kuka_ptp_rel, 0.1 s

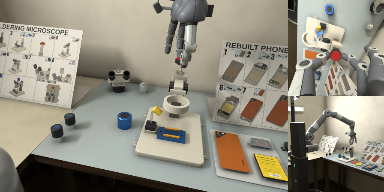R joints 16 36 -12 82 -12 74 -63, 634 -256 235, 1 0 -100, 97 23 1, 31, tips 0 -29 176, 30 94 176, 0 25 178, -30 94 176. Torso joints 761. Base. Camera 33 -235 407, 87 13 -47, 18 -98 5

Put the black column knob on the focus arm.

PTP_REL {A1 0.17, A2 0.33, A3 0.15, A4 -0.06, A5 0.19, A6 -0.27, A7 -0.28}
GRIP(16.9)
